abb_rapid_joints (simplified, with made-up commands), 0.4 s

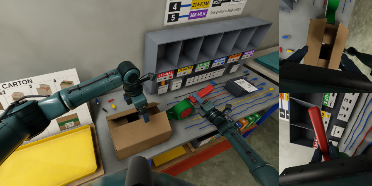R joints 18 27 -17 57 -23 29 112, 627 -299 132, 92 38 0, 18 -45 -88, 22. L joints 61 15 -69 84 63 -86 -6, 492 -7 193, 8 -20 -98, -93 -37 1, 110. Torso joints 487. Base. Head 0 44. Camera 111 0 659, 72 0 -70, 0 -100 0
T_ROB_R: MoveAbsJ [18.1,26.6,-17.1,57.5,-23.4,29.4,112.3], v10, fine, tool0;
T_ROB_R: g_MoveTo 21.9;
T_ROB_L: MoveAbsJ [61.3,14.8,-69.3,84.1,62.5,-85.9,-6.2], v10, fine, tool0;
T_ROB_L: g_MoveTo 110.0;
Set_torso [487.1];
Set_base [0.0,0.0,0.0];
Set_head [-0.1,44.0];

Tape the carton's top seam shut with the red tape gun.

T_ROB_R: MoveAbsJ [20.6,28.1,-17.0,52.5,-22.6,32.7,113.5], v50, fine, tool0;
T_ROB_R: g_MoveTo 0.0;
T_ROB_L: MoveAbsJ [61.3,14.9,-69.3,84.3,62.5,-85.9,-6.1], v80, fine, tool0;
Set_base [-7.2,22.2,0.3];
